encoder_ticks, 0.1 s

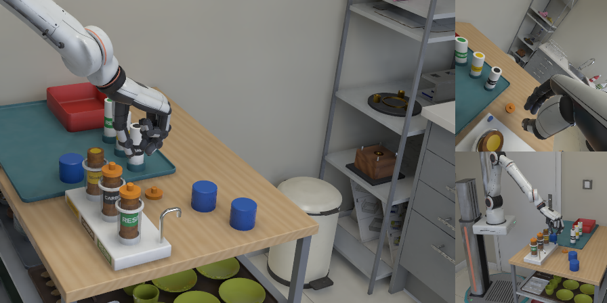R joints 30 11 121 42 20 -67, 579 -222 163, 2 -1 -100, 99 -16 2, 19, tips 21 46 177, 34 87 178, 9 87 177, -14 58 90, -31 56 83. Torso joints 556. Base. Camera -385 -1318 915, 67 58 -46, 68 -73 8
2390,2171,3424,2526,2271,1284,19,21,46,177,34,87,178,9,87,177,-14,58,90,-31,56,83,556,0,0,2048

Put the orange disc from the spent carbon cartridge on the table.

2422,2091,3463,2386,2308,1417,19,21,46,177,34,87,179,9,87,177,-14,58,92,-30,56,83,555,0,0,2048
